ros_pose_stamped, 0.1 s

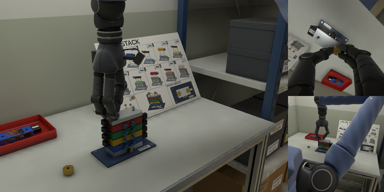R 643 -111 139, 1 0 -100, -37 93 0, 13, tips 0 -19 175, 15 16 177, -15 17 177. Base. Camera 152 331 427, 61 -71 -36, -76 -65 0
pose: {position: {x: 0.6426, y: -0.1112, z: 0.1386}, orientation: {x: -0.187, y: 0.982, z: -0.001, w: 0.003}}
gripper: {position: 0.0127}
thumb: {thumb_x: 0.0000, thumb_y: -0.0186, thumb_z: 0.1752}
index: {index_x: 0.0152, index_y: 0.0158, index_z: 0.1774}
middle: {middle_x: -0.0152, middle_y: 0.0174, middle_z: 0.1775}
base: {forward: 0.0000, left: 0.0000, turn_left: 0.000}

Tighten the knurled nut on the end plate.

pose: {position: {x: 0.6424, y: -0.1109, z: 0.1393}, orientation: {x: 0.026, y: 1.000, z: 0.000, w: 0.002}}
gripper: {position: 0.0000}
thumb: {thumb_x: 0.0000, thumb_y: 0.0120, thumb_z: 0.1589}
index: {index_x: 0.0152, index_y: -0.0084, index_z: 0.1661}
middle: {middle_x: -0.0152, middle_y: -0.0078, middle_z: 0.1659}
